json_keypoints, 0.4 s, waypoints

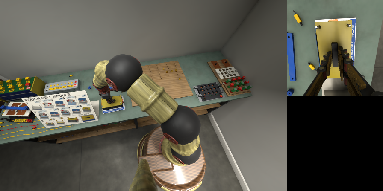R 444 427 88, 0 0 -100, -99 -12 0, 15. Camera 40 192 942, 45 -5 -89, -9 -100 0
{"arm": {"points": [444.6, 426.3, 208.5, 462.0, 428.6, 88.5, 426.8, 424.5, 88.5]}}

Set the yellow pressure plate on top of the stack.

{"arm": {"points": [445.5, 418.1, 208.4, 459.8, 420.0, 88.4, 431.0, 416.7, 88.4]}}
